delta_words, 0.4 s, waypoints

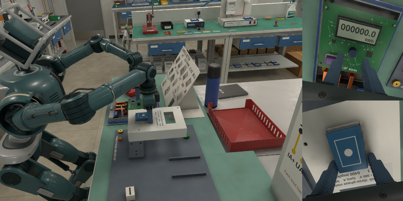R -32 555 813, 1 100 0, -7 0 100, 55. L -100 599 1077, 0 100 0, 7 0 -100, 33. Base. Camera 710, -2 51 86, 100 5 0

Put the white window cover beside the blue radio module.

R right 56 down 20 near 139 tipaway 0 close 10 L right 0 B500500500
